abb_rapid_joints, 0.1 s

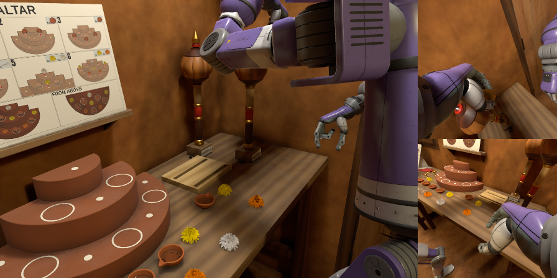R joints 37 64 -52 129 70 -44 11, 286 -94 166, -30 29 -91, 69 72 0, 28, tips 15 17 124, 15 77 126, 6 43 75, -10 40 66. L joints 94 15 -38 92 73 -101 -1, 491 -10 487, 0 0 -100, -43 90 0, 22, tips 16 -28 124, 24 -66 125, 7 -65 125, -10 -43 56. Torso joints 494. Base. Camera -428 598 562, 87 -34 -37, -37 -93 -2
T_ROB_R: MoveAbsJ [36.8,63.9,-52.1,129.3,69.9,-43.8,11.0], vmax, fine, tool0;
T_ROB_R: g_MoveTo 27.8;
T_ROB_R: Set_thumb [15.1,17.1,124.3];
T_ROB_R: Set_index [15.5,76.5,125.5];
T_ROB_R: Set_middle [6.1,43.3,74.6];
T_ROB_R: Set_ring [-10.0,40.2,66.0];
T_ROB_L: MoveAbsJ [93.5,15.0,-37.6,92.0,73.3,-100.6,-1.3], vmax, fine, tool0;
T_ROB_L: g_MoveTo 22.5;
T_ROB_L: Set_thumb [15.7,-28.1,124.1];
T_ROB_L: Set_index [24.0,-65.9,125.0];
T_ROB_L: Set_middle [6.5,-65.2,125.4];
T_ROB_L: Set_ring [-9.9,-43.2,55.6];
Set_torso [493.8];
Set_base [0.0,0.0,0.0];

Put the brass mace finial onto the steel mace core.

T_ROB_R: MoveAbsJ [37.0,64.0,-51.9,129.5,70.0,-43.9,11.2], vmax, fine, tool0;
T_ROB_R: g_MoveTo 27.5;
T_ROB_R: Set_thumb [15.2,17.1,124.3];
T_ROB_R: Set_middle [6.0,43.3,74.7];
T_ROB_R: Set_ring [-9.8,40.2,66.6];
T_ROB_L: MoveAbsJ [101.1,15.0,-39.9,84.2,76.2,-99.8,-2.0], vmax, fine, tool0;
T_ROB_L: g_MoveTo 7.6;
T_ROB_L: Set_thumb [17.1,-40.9,120.9];
T_ROB_L: Set_index [22.9,-58.5,123.0];
T_ROB_L: Set_middle [6.4,-59.9,123.7];
T_ROB_L: Set_ring [-9.9,-43.3,55.5];
Set_torso [492.8];
